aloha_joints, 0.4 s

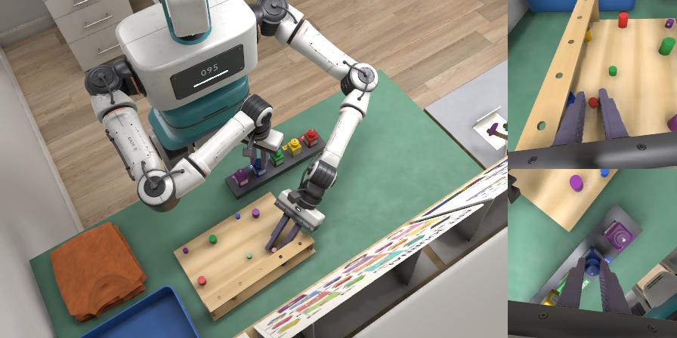R joints 81 5 -83 110 -97 98 159, 307 44 89, 0 0 -100, -83 -56 0, 23. L joints 67 29 -85 87 -93 37 -24, 540 -48 27, 23 -70 -67, -95 -30 -1, 23. Torso joints 388. Base. Camera 836 -251 1178, -42 22 -88, 51 86 -3
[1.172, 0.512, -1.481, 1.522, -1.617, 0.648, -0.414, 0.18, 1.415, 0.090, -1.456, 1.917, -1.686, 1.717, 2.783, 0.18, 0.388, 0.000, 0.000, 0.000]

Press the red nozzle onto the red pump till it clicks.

[1.172, 0.512, -1.481, 1.522, -1.617, 0.648, -0.414, 0.00, 1.414, 0.090, -1.456, 1.917, -1.687, 1.717, 2.784, 0.26, 0.388, 0.000, 0.000, 0.000]
